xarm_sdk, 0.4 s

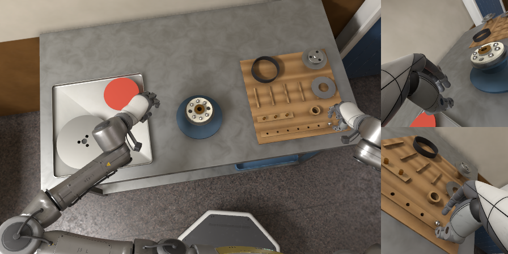R 593 -309 48, 0 0 -100, 96 27 0, 16, tips 15 28 134, 17 73 135, 7 47 80, -10 43 71. L 571 358 114, 31 -16 -94, -84 43 -34, 22, tips 15 -32 134, 25 -70 136, 6 -69 136, -11 -70 131. Base. Camera 198 177 1138, 29 4 -95, 7 -100 -2
right.set_servo_cartesian([592.7, -309.4, 47.9, -179.9, -0.1, 105.7])
right.set_gripper_position(134)
right.move_thumb(14.8, 27.7, 134.2)
right.move_index(16.6, 73.4, 135.4)
right.move_middle(6.8, 47.2, 80.4)
right.move_ring(-10.5, 43.4, 70.9)
left.set_servo_cartesian([570.8, 358.4, 113.9, -160.0, 0.0, -117.3])
left.set_gripper_position(178)
left.move_thumb(15.4, -31.6, 134.3)
left.move_index(24.7, -69.6, 135.6)
left.move_middle(6.4, -69.3, 135.6)
left.move_ring(-11.2, -70.4, 131.3)
base.move(0.0, 0.0, 0.0)

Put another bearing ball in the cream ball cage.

right.set_servo_cartesian([592.5, -309.7, 38.7, -179.9, -0.1, 105.7])
right.set_gripper_position(116)
right.move_thumb(14.8, 30.8, 134.2)
right.move_index(15.7, 71.5, 135.4)
right.move_middle(6.8, 47.1, 79.6)
right.move_ring(-10.5, 43.4, 71.0)
left.set_servo_cartesian([570.8, 358.6, 113.8, -160.0, 0.0, -117.2])
left.move_thumb(15.0, -31.4, 134.3)
left.move_index(24.8, -69.0, 135.7)
left.move_middle(6.4, -69.5, 135.7)
left.move_ring(-11.3, -70.5, 131.3)
base.move(0.0, -0.1, 0.0)
